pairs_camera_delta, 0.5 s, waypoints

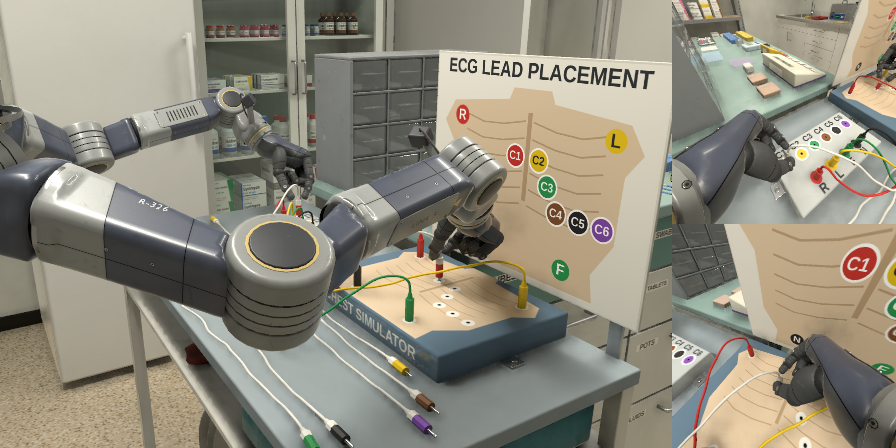R 162 40 941, -36 64 68, 78 -20 60, 5, tips 15 33 124, 16 61 125, 7 44 74, -10 41 65, -22 40 57. L -78 -62 1258, 15 95 -27, -97 9 -24, 5, tips 15 -33 124, 16 -61 126, 6 -44 73, -10 -40 64, -21 -39 59. Base. Camera 422, -1 -95 -31

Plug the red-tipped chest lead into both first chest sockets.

R: position x=+0 y=+0 z=+1 grip=-5 thumb thumb_x=+1 thumb_y=+13 thumb_z=-3 index index_x=+2 index_y=-12 index_z=-2 middle middle_x=+0 middle_y=+0 middle_z=-2 ring ring_x=+0 ring_y=+0 ring_z=+0 little little_x=+0 little_y=+0 little_z=+1 | L: position x=+1 y=+0 z=+1 grip=-4 thumb thumb_x=+0 thumb_y=-4 thumb_z=+0 index index_x=+0 index_y=+5 index_z=+0 middle middle_x=+0 middle_y=+0 middle_z=+0 ring ring_x=+0 ring_y=+0 ring_z=+1 little little_x=+0 little_y=+0 little_z=+1 | base forward=+0 left=+0 turn_left=+0.0
